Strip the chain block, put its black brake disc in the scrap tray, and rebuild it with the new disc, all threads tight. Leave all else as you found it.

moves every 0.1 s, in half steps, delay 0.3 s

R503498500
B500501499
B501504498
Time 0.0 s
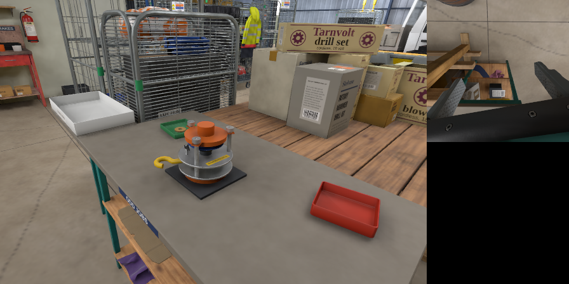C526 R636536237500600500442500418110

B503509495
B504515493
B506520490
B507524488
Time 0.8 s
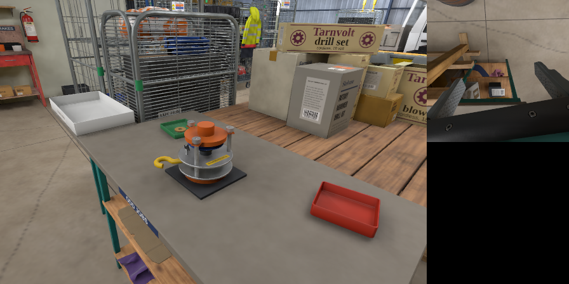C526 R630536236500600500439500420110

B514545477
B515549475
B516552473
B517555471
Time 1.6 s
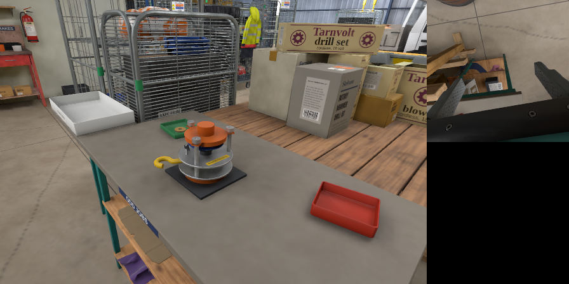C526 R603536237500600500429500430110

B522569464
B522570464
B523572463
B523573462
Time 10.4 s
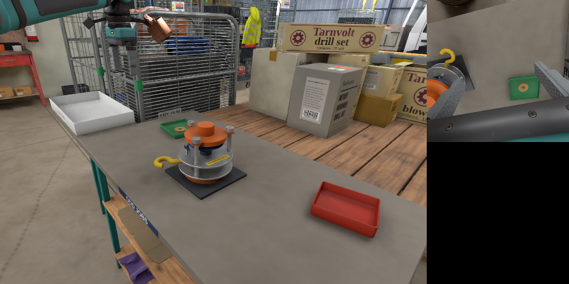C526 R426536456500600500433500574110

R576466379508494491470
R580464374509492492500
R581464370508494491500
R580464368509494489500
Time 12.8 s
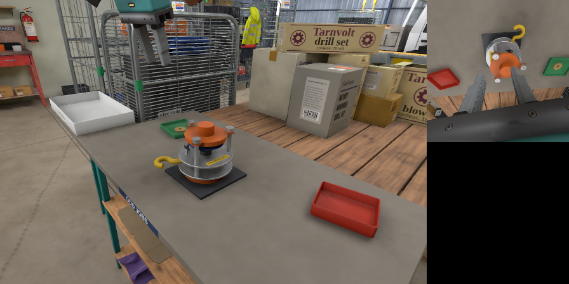C526 R468518389516597520422500563040

R526498515495598507500
R535528523495614509500
R537554529496622511500
R537566529499624511500
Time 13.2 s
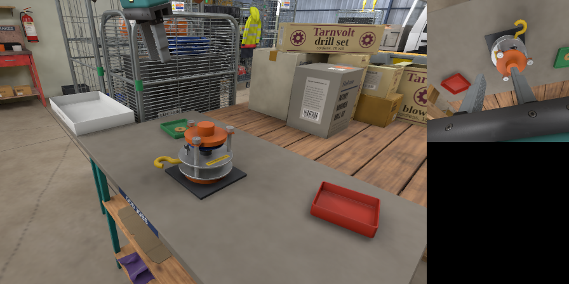C526 R469516390518597515440499580040

R534572529499626511500
R533572527501626510500
R532574528503626510500
R529576528506624508500
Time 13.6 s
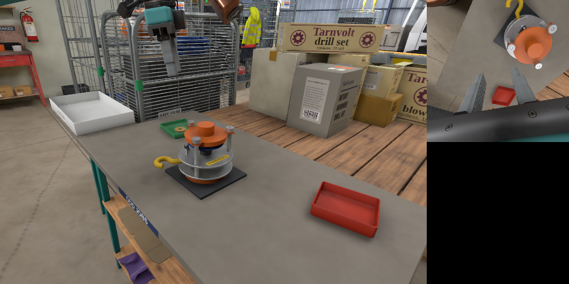C526 R476526395516599499513499599040

R526578528508624506500
R523580525509624505500
R519582520511626504500
R516582516511622501500
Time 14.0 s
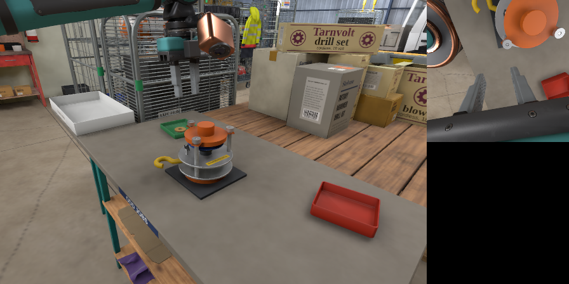C526 R482541401506600493580499560040

R509572511510608499500
R504556507507586499500
R500532503506552501500
R500512500503524500500
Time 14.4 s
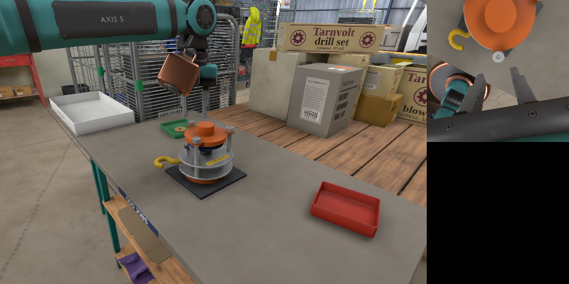C526 R486556405500600497599499485040

hold
hold
hold
R497516500
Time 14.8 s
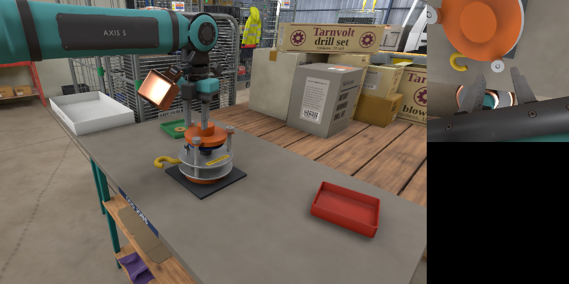C526 R486562405500600500589500455040

R497534500
R497550500
R500552500
R499542498
R499528498
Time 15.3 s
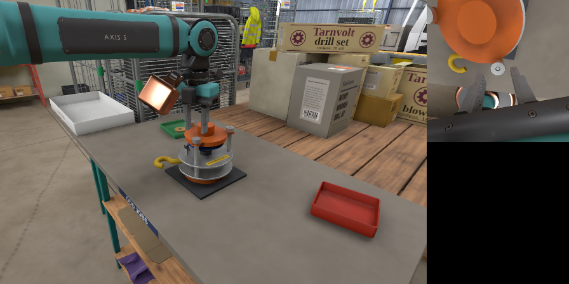C526 R486566406500600500589500455040

R497514500
R497506500500498500473
R499500498500494500500
R499498498500482500500
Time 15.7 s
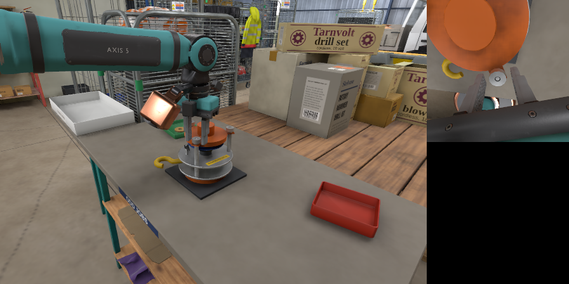C526 R486574406500600500589500455040

R499498498500444500500
R499498498500404500500
R499498498500378500500
R499498498500372500500
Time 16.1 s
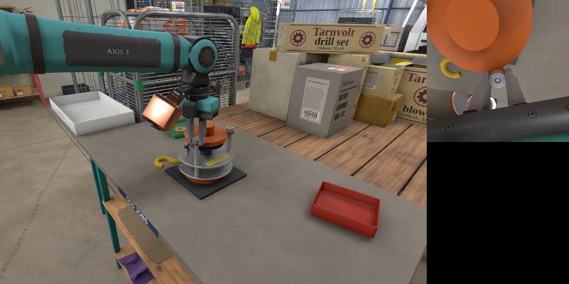C526 R486574406500600500592500462022

R499498498500372500500
R497498500500370500500
R497498500500370500500
R497498500500370500500
